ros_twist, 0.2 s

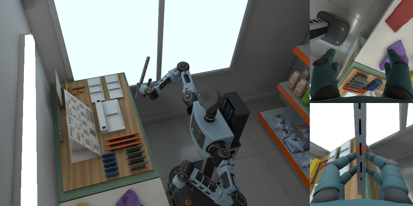R 347 -562 126, 19 -87 -45, -85 8 -52, 13, tips 19 -15 130, 19 15 130, -19 16 128, -19 -14 131. L 358 313 184, 7 -12 -99, 87 49 0, 112, tips 19 66 131, 19 -66 131, -19 -66 131, -19 66 131. Base. Camera 705 957 1611, -21 -65 -73, -96 28 2

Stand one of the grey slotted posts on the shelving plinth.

right_twist: {linear: {x: 0.142, y: 0.122, z: 0.026}, angular: {x: -0.42, y: 0.01, z: 0.59}}
right_gripper: {position: 0.000}
right_thumb: {thumb_x: 0.000, thumb_y: 0.000, thumb_z: 0.000}
right_index: {index_x: 0.000, index_y: 0.000, index_z: 0.000}
right_middle: {middle_x: 0.000, middle_y: 0.000, middle_z: 0.000}
right_ring: {ring_x: 0.000, ring_y: 0.000, ring_z: 0.000}
left_twist: {linear: {x: 0.000, y: 0.000, z: 0.000}, angular: {x: 0.00, y: 0.00, z: 0.00}}
left_gripper: {position: 0.112}
left_thumb: {thumb_x: 0.000, thumb_y: 0.000, thumb_z: 0.000}
left_index: {index_x: 0.000, index_y: 0.000, index_z: 0.000}
left_middle: {middle_x: 0.000, middle_y: 0.000, middle_z: 0.000}
left_ring: {ring_x: 0.000, ring_y: 0.000, ring_z: 0.000}
cmd_vel: {linear: {x: 0.000, y: 0.000}, angular: {z: 0.00}}
